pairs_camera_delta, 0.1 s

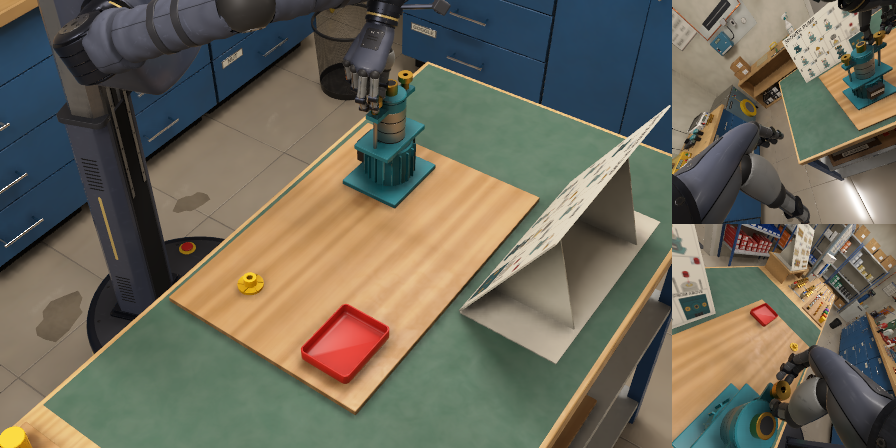R 74 -230 1694, 3 71 70, -44 64 -63, 28, tips 15 25 124, 24 68 125, 6 69 125, -10 41 63, -22 41 57. L 42 -598 1938, 3 71 70, -89 -30 34, 96, tips 15 12 123, 21 -106 124, 4 -106 125, -13 -107 122, -28 -104 102. Base. Camera 1261, -3 -71 -70

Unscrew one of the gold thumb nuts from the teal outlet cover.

R: position x=-1 y=-1 z=+0 rotation rx=+0.7 ry=+15.3 rz=+15.0 grip=-6 thumb thumb_x=+0 thumb_y=+5 thumb_z=+0 index index_x=+0 index_y=-3 index_z=+0 middle middle_x=+0 middle_y=-4 middle_z=+0 ring ring_x=+0 ring_y=+0 ring_z=+3 little little_x=+1 little_y=-2 little_z=+3 | L: position x=+0 y=+0 z=+0 rotation rx=-0.1 ry=+0.0 rz=+0.0 | base forward=+0 left=+0 turn_left=+0.0
